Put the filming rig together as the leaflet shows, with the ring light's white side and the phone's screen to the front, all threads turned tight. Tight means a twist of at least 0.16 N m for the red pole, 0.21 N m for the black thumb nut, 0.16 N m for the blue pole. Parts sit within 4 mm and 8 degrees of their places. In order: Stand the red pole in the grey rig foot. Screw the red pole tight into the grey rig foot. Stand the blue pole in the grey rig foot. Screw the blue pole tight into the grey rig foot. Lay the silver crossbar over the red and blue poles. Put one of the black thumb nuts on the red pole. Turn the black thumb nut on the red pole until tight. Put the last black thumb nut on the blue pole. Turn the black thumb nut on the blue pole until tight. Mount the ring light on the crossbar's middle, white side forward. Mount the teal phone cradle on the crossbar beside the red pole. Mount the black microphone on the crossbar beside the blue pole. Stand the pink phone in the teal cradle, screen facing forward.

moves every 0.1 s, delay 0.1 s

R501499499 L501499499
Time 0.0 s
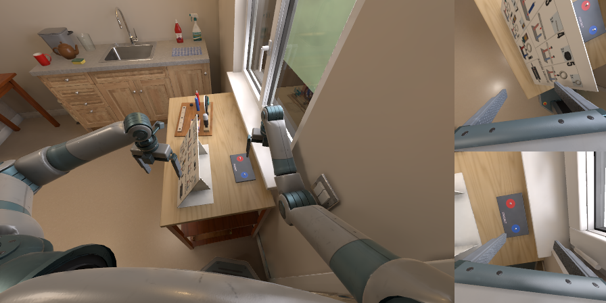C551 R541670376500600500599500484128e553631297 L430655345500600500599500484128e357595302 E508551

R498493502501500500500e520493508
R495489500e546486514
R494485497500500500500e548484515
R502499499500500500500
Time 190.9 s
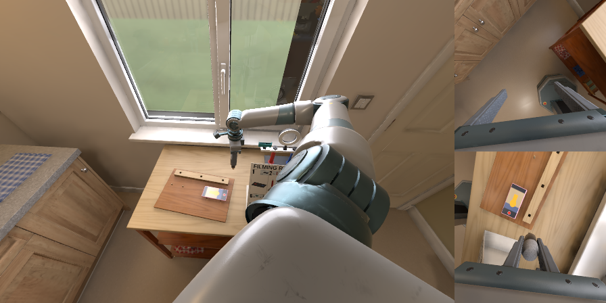C547 R511668395500600500494500600034e587573367 L363657233500600500564500576128e363596148 E449547

R550454513500498500500
R551453513
R551453513500498500500
R552454513
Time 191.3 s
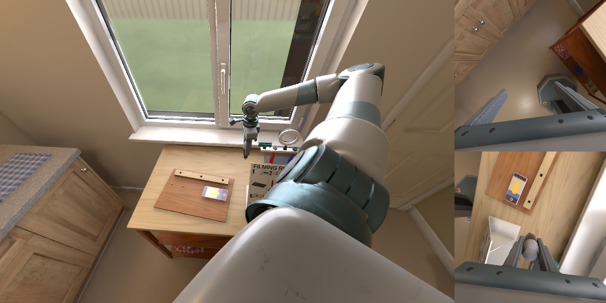C547 R528653399500600500492500600034e596547364 L363657233500600500564500576128e363596148 E449547

R552456514500499500500e514436479
R554459515500499500500
R556462515500498500500
R559466516
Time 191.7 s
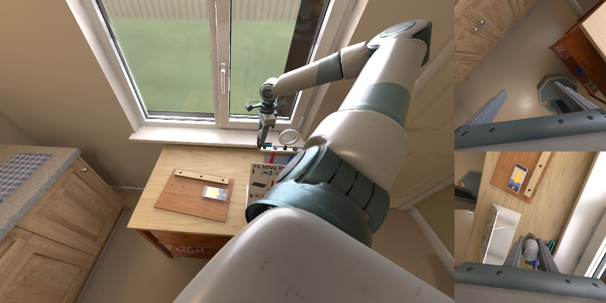C547 R545640404499600500491500600034e600527356 L363657233500600500564500576128e363596148 E449547

R560470516500498499500
R562474517
R563478517500498499500
R565482517
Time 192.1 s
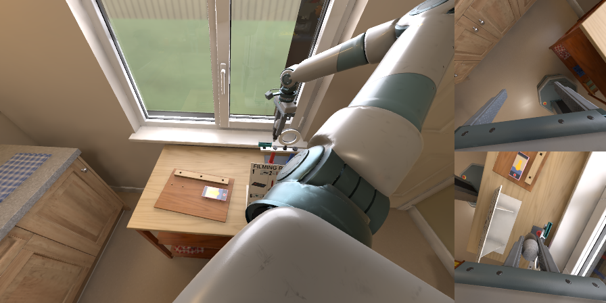C547 R565631409500600500489500599034e604517349 L363657233500600500564500576128e363596148 E449547

R566486517500498500500
R567490517501498500500
R566496517501498499500
R566501517501498499500
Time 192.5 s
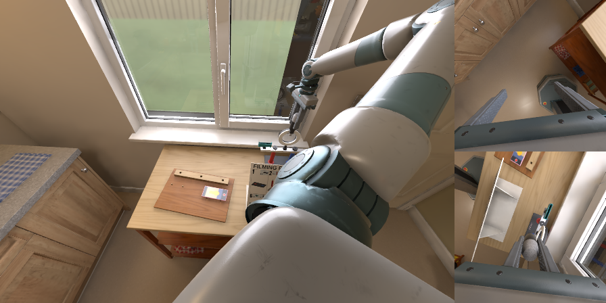C547 R587628415499600500487500599034e607517344 L363657233500600500564500576128e363596148 E449547

R564510517500498499500
R562519516500498499500
R555531515
R548542512501498499500
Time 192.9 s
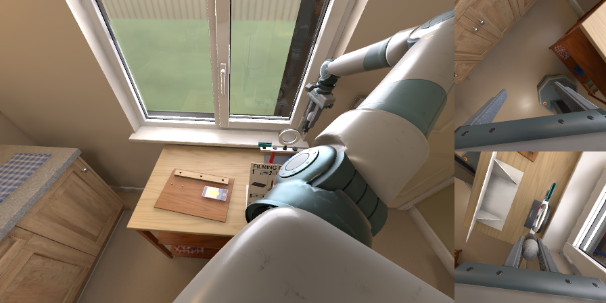C547 R608633420499600499485501599034e609525346 L363657233500600500564500576128e363596148 E449547

R536552509
R526558506
R516557503
R508551501
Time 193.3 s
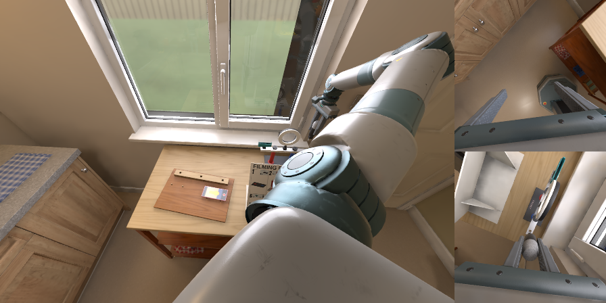C547 R618652423499600500483500599034e607538352 L363657233500600500564500576128e363596148 E449547

R503535499
R501519498
R501506498
hold
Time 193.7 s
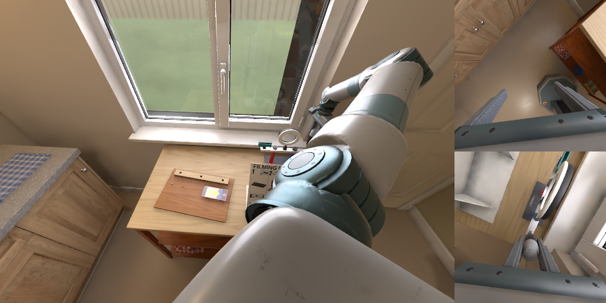C547 R619661423500600500483500599034e605544355 L363657233500600500565500576128e363596148 E449547

hold
hold
hold
hold
hold
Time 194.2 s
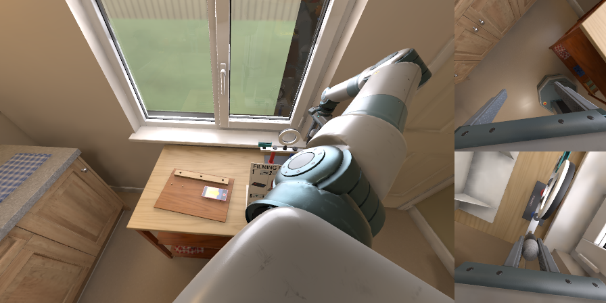C547 R619661423500600500483500599034e605544355 L363657233500600500564500576128e363596148 E449547

R499498498
hold
R499498498
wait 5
R500506498
R501513498
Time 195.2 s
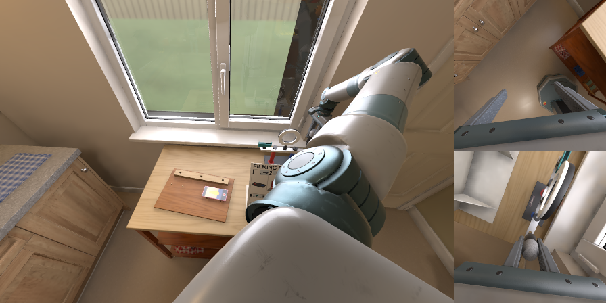C547 R618661423500600500483500599034e605544355 L363657233500600500564500576128e363596148 E449547

R500517498
R501514499
R500513499
R500513498
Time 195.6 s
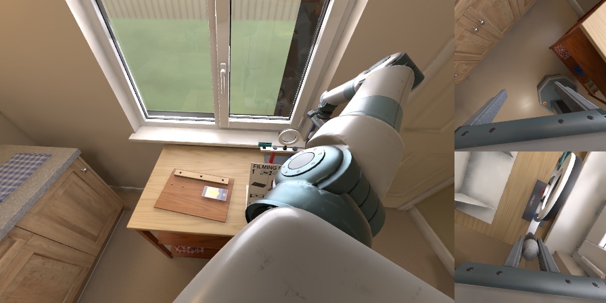C547 R619667423500600500483500599034e603548357 L363657233500600500564500576128e363596148 E449547

R500513498
R500514498
R500510499
hold
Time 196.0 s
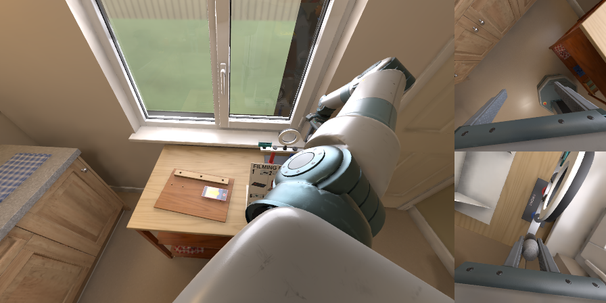C547 R618672423500600500483500599034e602551359 L363657233500600500564500576128e363596148 E449547

hold
hold
hold
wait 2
R500499498500500500513
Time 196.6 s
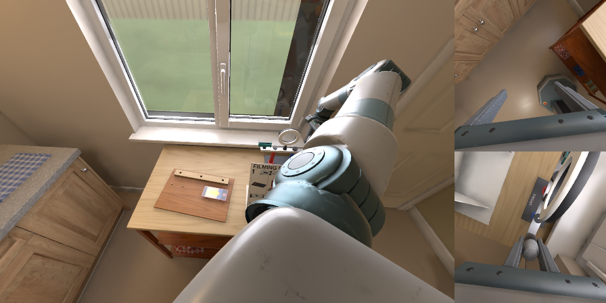C547 R619672423500600500483500599034e601551359 L363657233500600500565500576128e363596148 E449547

hold
hold
hold
R501492499
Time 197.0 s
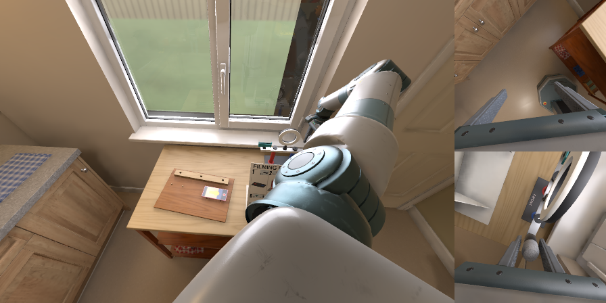C547 R618673423500600500483500599047e601551359 L363657233500600500565500576128e363596148 E449547

R500480499
R500460499
R499439498
R491425495500501499500
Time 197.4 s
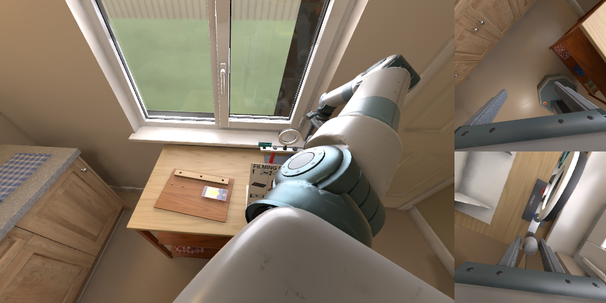C547 R618663423500600500483500599047e605545355 L363657233500600500564500576128e363596148 E449547

R478420491501502497500e515444475
R460431485501503494537e506443479
R442450479501504492500
R427470475501505490500
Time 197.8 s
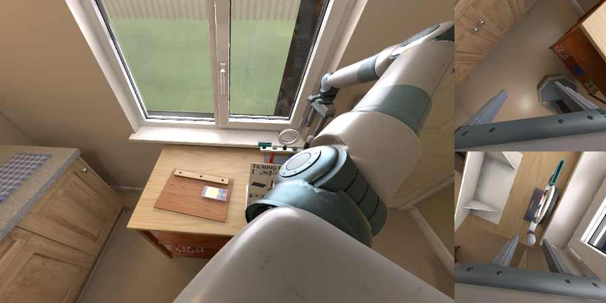C546 R608640420506600501486500599084e608526348 L363657233500600500564500576128e362596149 E449547

R420485473501505489500
R417494471501506489500
R417498471501506489500
R417501470501506489500
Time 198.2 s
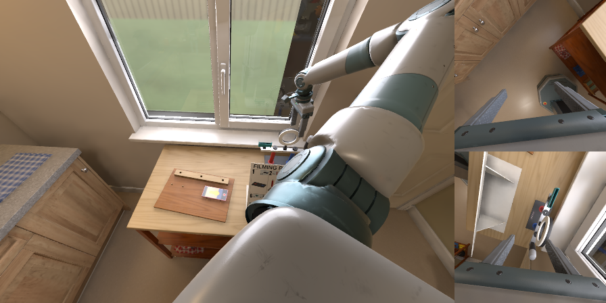C547 R581636412520598501492500600084e602519351 L363657233500600500565500576128e363596149 E449547

R418504470501506489500
R422507471501506490500
R429510474501506490500
R436512477500506491500
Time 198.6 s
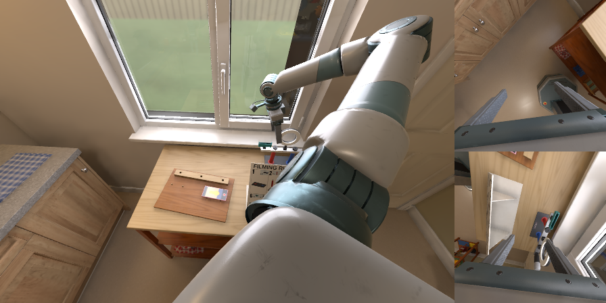C547 R555638403532595500498500600084e597535361 L363657233500600500565500576128e363596149 E449547

R441515478500506492500e473612523
R443517478500505492500e462612519
R443518479500504492500e450602516
R445520480500503492500e443581515
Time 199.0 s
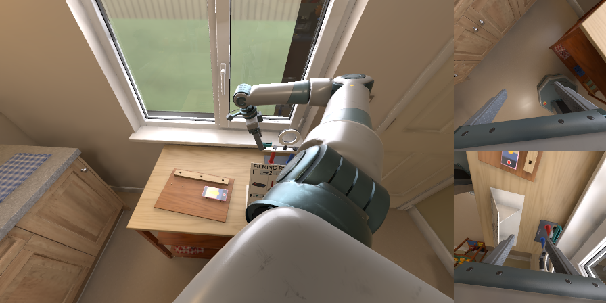C547 R535644397541591498505500600084e587570368 L363657233500600500565500576128e363596148 E449547

R448521481499503492500e441552516
R451522481500503493500e442528518
R447526480500504492500e434518520
R440533478500504492500e424520518
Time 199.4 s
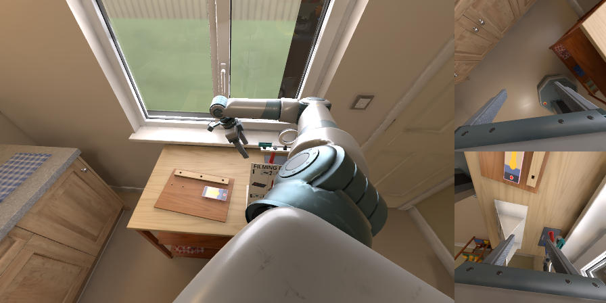C547 R519652391548587496509500600084e569584374 L363657233500600500565500576128e363596148 E449547

R433540476499505491500e413525513
R429544474499505491500e406524508 L500499499
R429546474499505490500e400516504
R430546473499505490500e397509498
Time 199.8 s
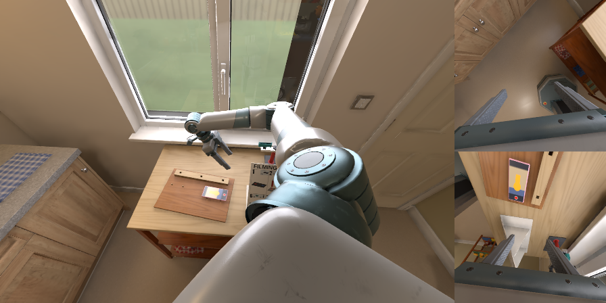C547 R496666384558581491514501599084e539591378 L363657233500600500565500576128e363596148 E449547

R432547474499504491500e394504491
R434549474499504491500e392506480
R447557476500504492500e403516469
R462566478500504494500e420532459
